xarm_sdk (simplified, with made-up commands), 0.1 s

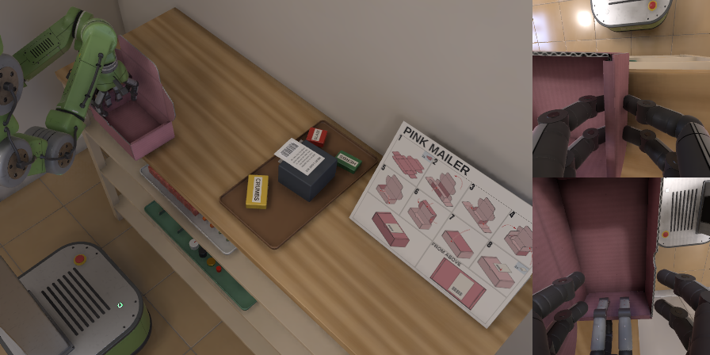R 412 11 978, 4 14 -99, -99 10 -3, 75, tips 18 -46 147, 18 46 147, -18 45 147, -18 -46 147. L 436 104 896, -1 -24 -97, 6 97 -24, 3, tips 18 7 141, 18 -12 143, -18 -12 144, -18 8 141. Base. Camera -73 -1092 2110, 42 43 -80, 71 -70 0
right.set_servo_cartesian([412.1, 11.3, 977.9, -178.4, 8.5, -95.3])
right.set_gripper_position(507)
right.move_thumb(18.4, -45.6, 146.7)
right.move_index(18.4, 45.5, 146.7)
right.move_middle(-18.4, 45.2, 147.2)
right.move_ring(-18.4, -46.4, 146.8)
left.set_servo_cartesian([436.0, 104.3, 896.1, -166.2, 0.2, 176.3])
left.set_gripper_position(24)
left.move_thumb(18.3, 7.1, 141.4)
left.move_index(18.4, -12.4, 143.3)
left.move_middle(-18.4, -11.9, 143.6)
left.move_ring(-18.4, 7.5, 141.1)
base.move(0.0, 0.0, 0.0)

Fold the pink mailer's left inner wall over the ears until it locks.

right.set_servo_cartesian([406.4, -40.5, 979.4, -179.0, 5.1, -101.9])
right.set_gripper_position(506)
right.move_thumb(18.4, -45.8, 146.7)
right.move_index(18.4, 45.9, 146.7)
right.move_middle(-18.4, 45.1, 147.3)
right.move_ring(-18.4, -46.5, 147.0)
left.set_servo_cartesian([436.2, 103.7, 894.4, -173.6, -0.1, 176.3])
left.set_gripper_position(0)
left.move_thumb(18.3, -4.9, 135.7)
left.move_index(18.4, 13.6, 128.3)
left.move_middle(-18.4, 14.6, 127.8)
left.move_ring(-18.4, -13.1, 130.3)
